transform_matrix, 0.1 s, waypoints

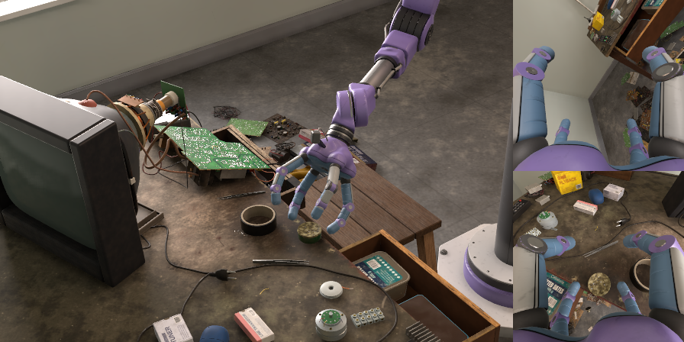R 803 -402 84, 80 -15 -58, -53 -62 -57, 123, tips 0 -69 179, 72 0 179, 0 73 179, -72 0 179. L 708 276 183, 80 -51 -32, -59 -77 -26, 195, tips 0 110 179, 110 0 179, 0 -110 179, -110 0 179. Camera 2106 158 1198, -73 -38 -57, -41 91 -8
right matrix: 0.277 -0.530 0.801 0.803 -0.767 -0.625 -0.148 -0.402 0.579 -0.573 -0.580 0.084; gripper: 0.123; thumb: 0.000 -0.069 0.179; index: 0.072 0.000 0.179; middle: 0.000 0.073 0.179; ring: -0.072 0.000 0.179
left matrix: 0.112 -0.588 0.801 0.708 -0.393 -0.766 -0.508 0.276 0.913 -0.258 -0.317 0.183; gripper: 0.195; thumb: 0.000 0.110 0.179; index: 0.110 0.000 0.179; middle: 0.000 -0.110 0.179; ring: -0.110 0.000 0.179

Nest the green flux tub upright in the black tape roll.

right matrix: 0.276 -0.530 0.802 0.801 -0.767 -0.625 -0.149 -0.403 0.580 -0.574 -0.579 0.054; gripper: 0.099; thumb: 0.000 -0.058 0.179; index: 0.058 0.000 0.179; middle: 0.000 0.058 0.179; ring: -0.058 0.000 0.179
